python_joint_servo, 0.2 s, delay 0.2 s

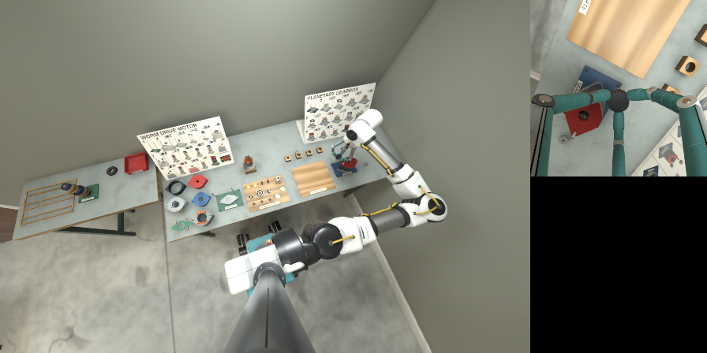R joints 109 99 -98 119 92 -97 25, 381 -560 141, 0 1 -100, 100 -9 0, 25, tips 0 -19 199, 16 9 199, -16 10 199. Torso joints 312. Base. Camera 85 -30 1011, 34 -11 -93, -33 -94 -1
arm.servo_j([1.903, 1.727, -1.704, 2.078, 1.600, -1.697, 0.443])
arm.gripper.move(0.025)
arm.move_thumb(0.000, -0.019, 0.199)
arm.move_index(0.016, 0.009, 0.199)
arm.move_middle(-0.016, 0.010, 0.199)
torso.move(0.312)
base.move(0.000, 0.000, 0.000)

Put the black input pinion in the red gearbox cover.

arm.servo_j([1.930, 1.807, -1.713, 1.969, 1.563, -1.730, 0.281])
arm.gripper.move(0.010)
arm.move_thumb(0.000, -0.010, 0.197)
arm.move_index(0.004, 0.001, 0.194)
arm.move_middle(-0.004, 0.003, 0.195)
torso.move(0.313)
